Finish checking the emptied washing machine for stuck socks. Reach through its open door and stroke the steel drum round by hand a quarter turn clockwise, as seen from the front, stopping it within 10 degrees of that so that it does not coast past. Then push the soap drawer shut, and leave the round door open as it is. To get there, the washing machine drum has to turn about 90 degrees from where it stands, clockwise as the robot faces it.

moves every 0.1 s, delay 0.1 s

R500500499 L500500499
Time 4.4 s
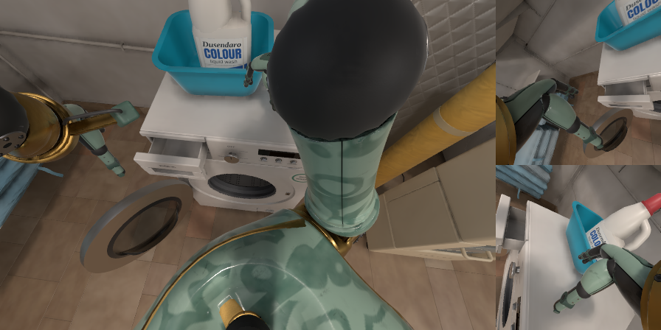C563 R507581338500600500438500579081t513490603i518589604m503590605e512517273 L442566292500600500561500421081t513510603i518411604m503411605e436519221 E462563

Rt506503501i500503499m500501500
Rt531522501i501508497m500508499
Rt548548489i503521488m500521494
Rt542569472i504526481m500528489
Rt509574461i504522481m500525486
Rt486554469i502512488m500518487
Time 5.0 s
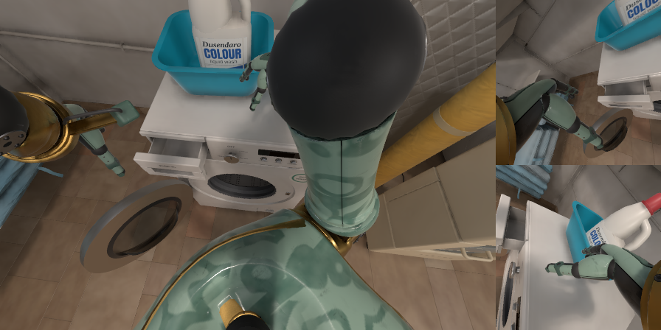C563 R507581338500600500438500579064t562532594i520608594m503610600e512517273 L442566292500600500561500421081t513510603i518411604m503411605e436519221 E462563

Rm500510491
Rt490509495
Rt494504498i500503496
Lt506497501i500497499m500499500
Lt531478501i501492497m500492499
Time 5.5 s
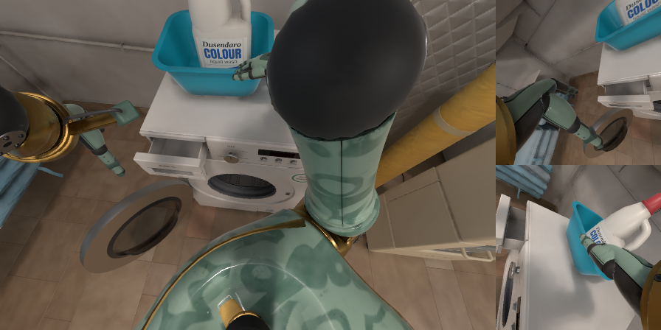C563 R507581338500600500438500579025t549586563i522617585m503628586e512517273 L442566292500600500561500421081t513510603i518411604m503411605e436519221 E462563

Lt548452489i503480488m500478494
Lt542431472i504474481m500472489
Lt509426461i504477481m500476486
Lt488447469i502486487m500483487
Lm500490491
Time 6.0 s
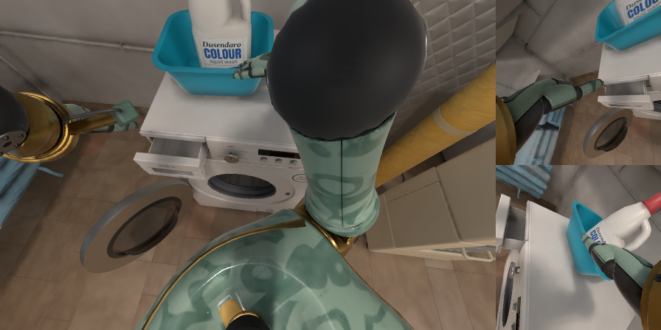C563 R507581338500600500438500579023t547587562i522618585m503628586e512517273 L442566292500600500561500421045t568442579i521387590m503382595e436519221 E462563

Lt488490495m500494495
Lt492496499i500497497
R498505494498500501500 L501497497501501500500
R495513487494501502500 L501492496502501499500i500498497
R492521481490501502500 L501487495504502498500i500498497e490504495
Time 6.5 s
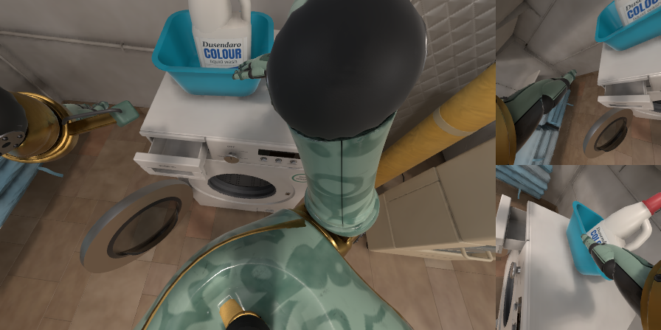C563 R507582337499600498438501579023t547587562i522618585m503628586e512517273 L443566292500600500561500421026t547414564i522380583m503371586e436519220 E462563

R488527475486501503500 L500484494505503498500t500499499i500499499e485507494
R486530472484502504500 L500483494505503497500e485507494
R486530472484503503500 L501482494505503497500i500501501e489506494
R487529472484503503500 L501482494505503498500
R487527472484504503500e496506514 L501483494505503498500
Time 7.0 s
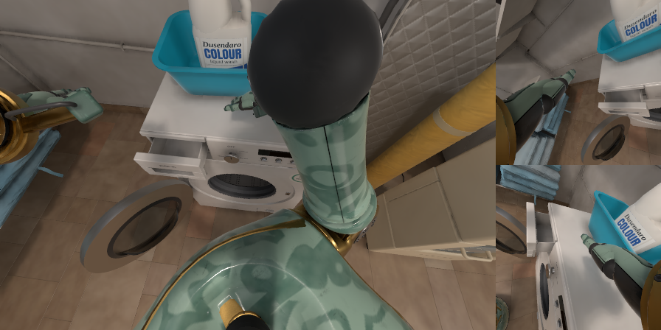C563 R499598322493595471441520578023t547587562i522618585m503628586e508519278 L443556289505599510557505418025t547413563i522379582m503371586e430522215 E462563

R487526472485504503500e502503517 L502483494506503497500t501500500
R486526472485504503500e501505520 L501483494506503497500e490506495
R486525472484504503500 L501484495505503498500e490507498
R485525472484505503500 L500485495505503498500
R485524473485506503500m500500499 L500484495505503498500t499499500
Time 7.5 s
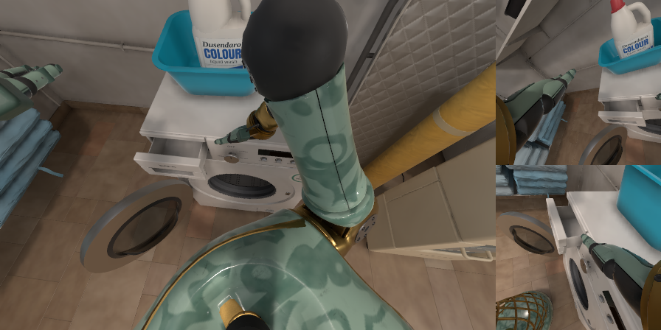C563 R492611308486584447445538574023t547587562i522618585m503628586e508522286 L443548287510598519553511416025t548413563i522380581m503371586e426524212 E462563

R486523473486506503500 L501484494505504497500
R489520475487505503500 L501486494505503497500
R491516479489504502500 L501489496504502499500
R494511487493503501500 L501493497502502499500
hold
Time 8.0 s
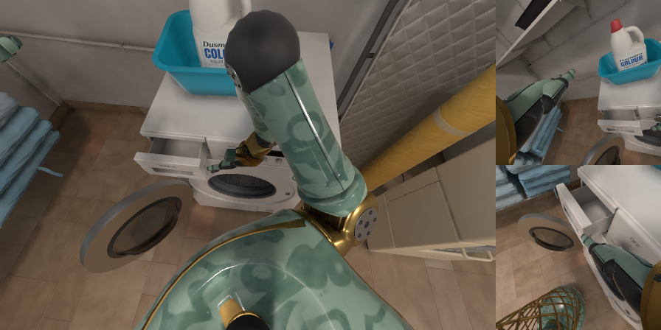C563 R485622294476566429450554568023t547587562i522618585m503628585e503530296 L443540285515595527549517414025t547413562i522380581m503371586e425525208 E462563

Rm500500501 L501500500500500500500
R501500499
R501500499 L502500499
hold
hold
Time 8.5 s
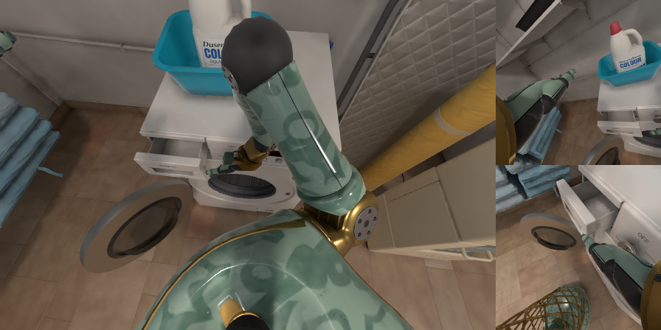C563 R484623293475565428451556567023t547587562i522618585m503629586e503531297 L444539285516595527548517414025t547413562i522380581m503371586e424525208 E462563

Rm500500499
R501500499 L502500499
hold
hold
hold
R501501499 L501501499
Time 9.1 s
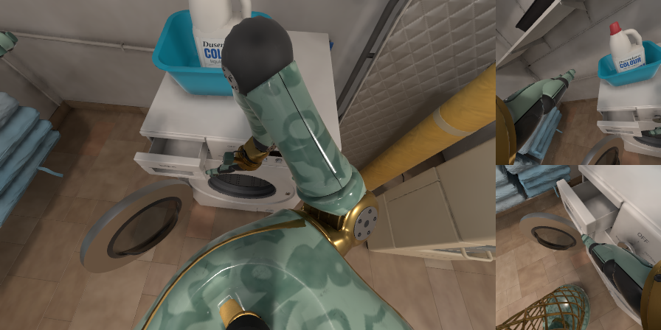C563 R484623293475565428451556567023t547587562i522618585m503628585e503531297 L444539285516595527548517414025t547413562i522380581m503371586e425525208 E462563

R501504499m500500501e500505502 L501504499e499504501
R501507499e500508501 L501507499e499507501
R501510499e500511501 L501510499e500511502
R501513499e500514500 L501513499e500514502
R501516499e500517500 L501516500e500517502
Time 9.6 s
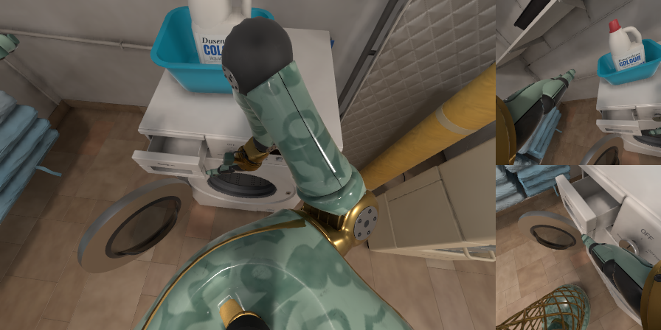C563 R484623292475565428451556567023t547587562i522618585m503629586e503531297 L444539285516595527548517414025t547413562i522380581m503371586e424524208 E462563

R501519499m500500499e500520501 L501518500e500519502
R501522500e499523502 L501521499e499521501
R501524500e498525503 L501524499e498522500
R501525499e497526504 L501526499e498522500
R500522499e499523502 L501522499e498521501
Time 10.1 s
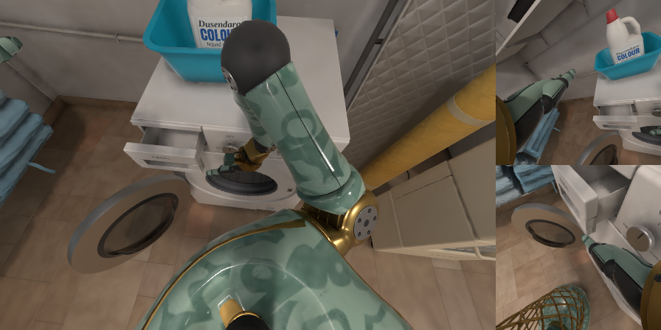C563 R484625293475565428451556567023t547587562i522618585m503628585e502531298 L444540285516595527548517414025t547413562i522380581m503371586e424524208 E462563

R501519499m500500501e500520500 L501519499e499520502
R501519499e500520500 L501519499e500520502
R501520499e500521501 L501520499e500520501
R501520499e500521501 L501520500e500520501
R501521499e499522501 L501520500e499521502
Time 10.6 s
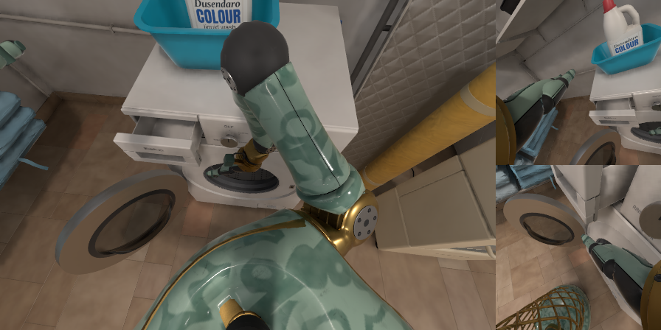C563 R484625293475565428451555567023t547587562i522618585m503629586e502533298 L444541285516595527548517414025t547413562i522380581m503371586e424525207 E462563

R501520500m500500499e499521500 L501519499e499521502
R501520500e500521501 L501520499e499521501
R501520499e500521501 L501520499e500520501
R500519499e500520500 L501519499e500520501
R500519499e500520500 L501519500e500520502
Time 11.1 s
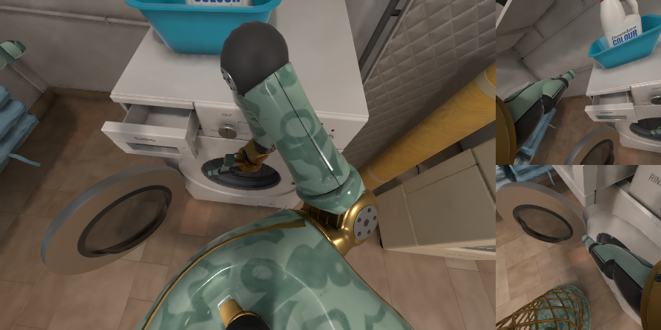C563 R484625293475565428451556567023t547587562i522618585m503628585e502532298 L444541285516595527548517414025t547413562i522380581m503371586e424524207 E462563

R501521499e499522501 L501521500e499521502
R501521499m500500501e499522501 L501521499e499521501
R501520500e500521501 L501520499e500520501
R501519500e500520501 L501519499e500520501
R501519499e500520501 L501519499e499520502
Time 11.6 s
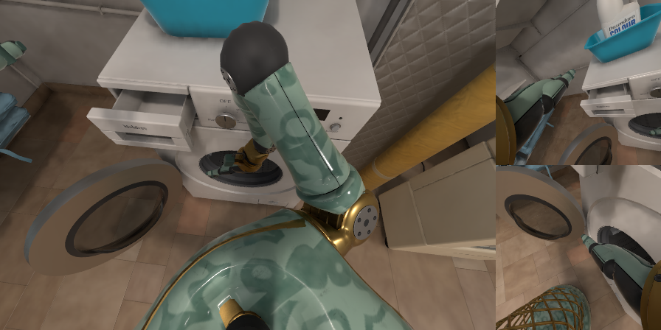C563 R484625293475565428451556567024t547587562i522618585m503629586e502532298 L444541285516595527548517414025t547413562i522380581m503371586e424524207 E462563

R500520499e499521501 L501519500e499520502
R500520499e499521501 L501519500e500520501
R501519500e500520500 L501519499e500520501
R501519500e500520500 L501519499e500520501
R501519499e500520500 L501519499e500520501
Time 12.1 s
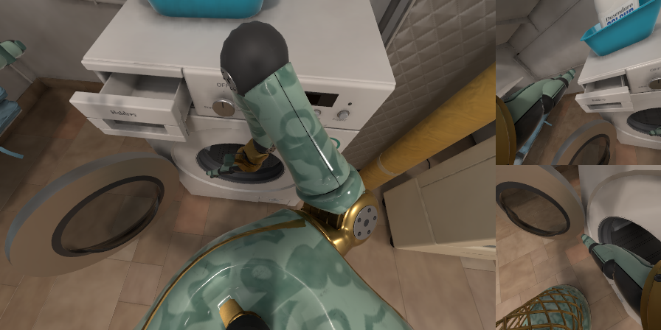C563 R484625293475565428451556567024t547587562i522618585m503629586e502533298 L444541285516595527548517414025t547413562i522380581m503371586e424525208 E462563

R501520499e499521501 L501521500e499521501
R500520499e499521501 L501520500e499520501
R500519500e500520501 L501519499e500520501
R501520500e500521501 L501519499e500520501
R501521499e499522501 L501520499e499521501
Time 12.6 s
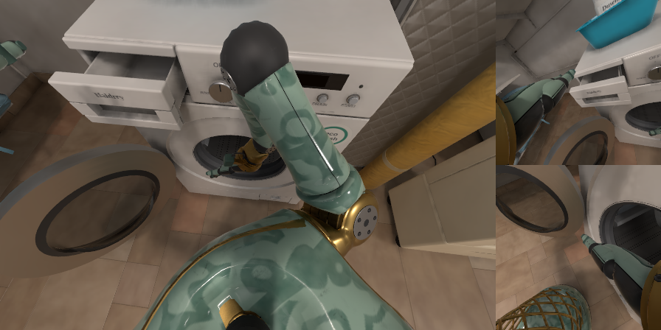C563 R484625293475565428451556567024t547587562i522618585m503629586e502533298 L444541285516595527548517414025t547413562i522380581m503371586e424525208 E462563

R501519499e500520500 L500519500e500520501
R500520500e500521501 L500520500e499520501
R500520500e499521501 L501520499e499520501
R501519499e500520500 L501519499e499520501
R501519499e500520500 L501519499e500520501
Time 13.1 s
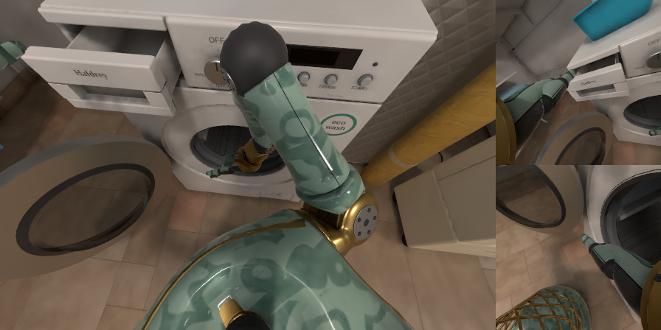C563 R484625293475565428451556567024t547587562i522618585m503629586e502532299 L444541285516595527548517414025t547413562i522380581m503371586e424525208 E462563

R501519500e500520500 L501519500e500520502
R500519500e500520500 L501519500e500520502
R500520499e500521501 L501520499e499520501
R500519499e500520501 L501519499e499520501
R501518499e500519500 L500518500e500519501
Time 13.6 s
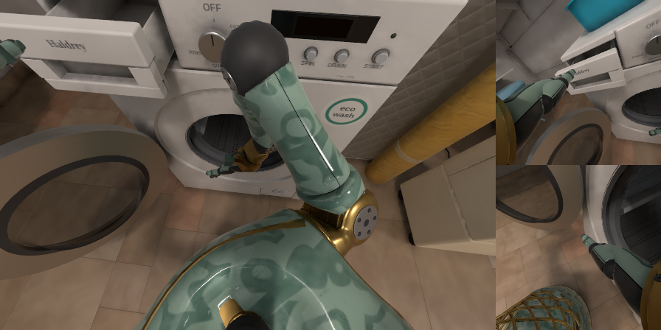C563 R484625293475565428451556567024t547587562i522618585m503629586e502533298 L444541285516595527548517414025t547413562i522380581m503371586e424526208 E462563

R501516500e501518498 L500516500e501519501
R501513500e502515496 L501513499e502518502
R500510500e501511498 L501510499e501513502
R500507499e500508501 L501507499e500507501
Re499504502 Le499503501
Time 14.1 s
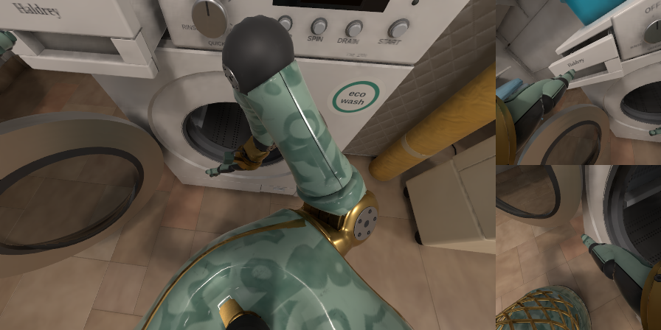C563 R484623293475565428451556567024t547587562i522618585m503629586e503531297 L444539285516595527548517414025t547413562i522380581m503371586e424525208 E462563

hold
hold
hold
R501502500 L501502500
R501507500e499508501 L501507500e500507501
R500515500e500516500 L500514500e500516501
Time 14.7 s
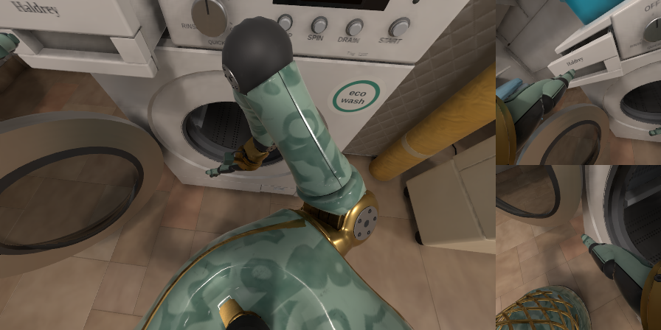C563 R484624293475565428450555567024t547587562i522618585m503629586e502531297 L444539285516595527548517414025t547413562i522380581m503371586e424525208 E462563

R500522499e499522501 L500521499e499522501
R500525499e498526504 L501526499e498523500
R501525500e498525504 L501525500e498522500
R501522500e499523502 L501521500e499521501
R500520499e500521500 L501520499e500520501
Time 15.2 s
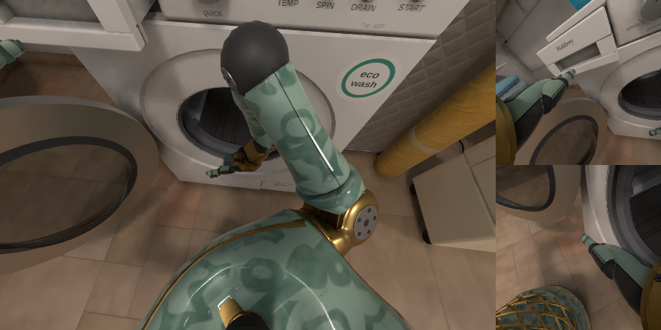C563 R484625293475565428451556567024t547587562i522618585m503629586e502533299 L444541285516595527548517414025t547413562i522380581m503371586e424526208 E462563

R500515499e501517497 L501516499e501519501
R501508500e502510496 L500508500e502513502
Rm500500499 Le501505502
hold
hold
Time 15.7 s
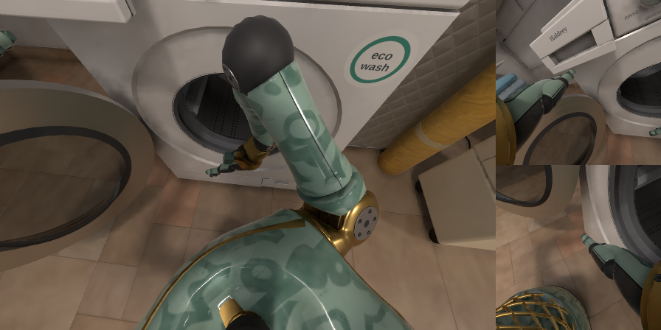C563 R484623293475565428451555567023t547587562i522618585m503628586e502531297 L444539285516595527548517414025t547413562i522380581m503371586e424525208 E462563

hold
E501499
E509486
L501500499 E526459
E545430
E556412
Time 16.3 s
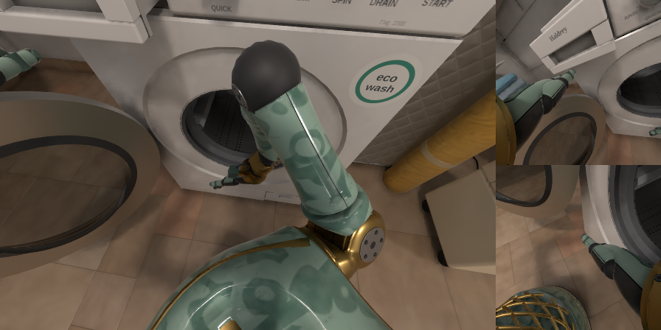C555 R489625292469565430457556571023t547587562i522618585m503628585e508534294 L448541288518595526540517410025t547413562i522380581m503371586e422527213 E467555

E555415
E539438
hold
hold
hold
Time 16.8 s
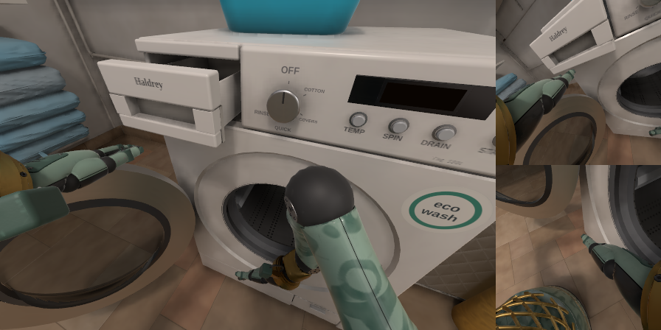C537 R501632288455565438472556578023t547587562i522618585m503628585e520540287 L460547292523595521521517404025t547413562i522380581m503371586e420533224 E478537

hold
hold
hold
R502499505501504499500
R505497513502508497500
R507498524505511496500
